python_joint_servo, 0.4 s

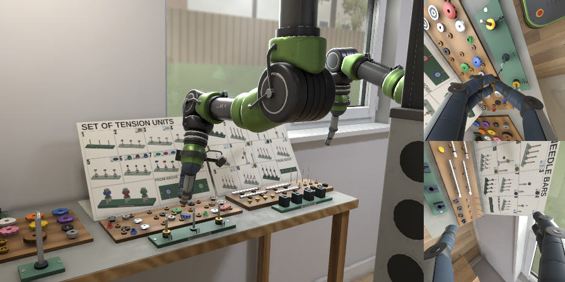R joints 5 -15 124 -5 -104 -5, 457 -266 256, 69 -8 -72, 72 4 69, 126, tips 0 -75 146, 12 74 147, -12 74 147. L joints -1 -10 97 -20 -106 -26, 399 258 104, 30 3 -95, -84 48 -25, 0, tips 0 8 145, 12 -8 146, -12 -9 146. Torso joints 814. Base. Camera -420 669 423, 84 -50 -19, -51 -86 2
right.servo_j([0.089, -0.269, 2.160, -0.084, -1.818, -0.084])
right.gripper.move(0.126)
right.move_thumb(0.000, -0.075, 0.146)
right.move_index(0.012, 0.074, 0.147)
right.move_middle(-0.012, 0.074, 0.147)
left.servo_j([-0.010, -0.177, 1.698, -0.348, -1.849, -0.462])
left.gripper.move(0.000)
left.move_thumb(0.000, 0.008, 0.145)
left.move_index(0.012, -0.008, 0.146)
left.move_middle(-0.012, -0.009, 0.146)
torso.move(0.814)
base.move(0.000, 0.000, 0.000)

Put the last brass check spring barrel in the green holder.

left.servo_j([-0.093, -0.163, 1.668, -0.540, -1.790, -0.973])
left.move_thumb(0.000, 0.001, 0.142)
left.move_index(0.012, -0.003, 0.144)
left.move_middle(-0.012, -0.003, 0.144)
